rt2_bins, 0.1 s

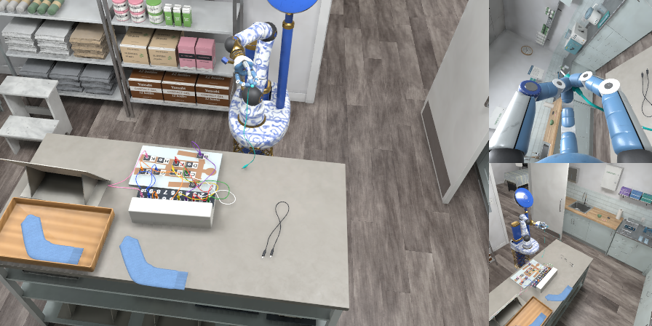R 446 24 632, 90 42 -8, -8 -3 -100, 1, tips 0 -6 143, 10 1 144, -10 0 144. Base. Camera 1849 149 1796, -64 -7 -76, -12 99 1

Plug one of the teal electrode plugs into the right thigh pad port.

0 128 128 128 128 128 128 225 128 128 128 128 128 128 128 128 128 128 128 128
